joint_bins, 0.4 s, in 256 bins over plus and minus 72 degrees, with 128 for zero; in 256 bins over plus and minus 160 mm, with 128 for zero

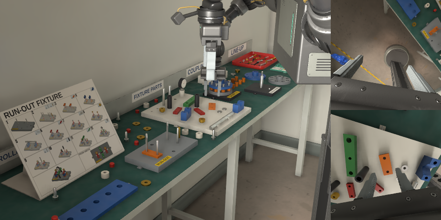R joints 78 81 -117 108 -52 -13 27, 314 -538 70, 0 0 -100, -100 7 0, 48. L joints 145 47 -124 128 -76 33 164, 399 329 442, 0 0 -100, 0 -100 0, 110. Torso joints 885. Base. Camera 486 1482 781, 2 -93 -37, -100 -2 0

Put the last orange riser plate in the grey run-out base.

127 128 128 127 129 128 128 112 128 128 128 128 128 128 129 255 128 128 128 128
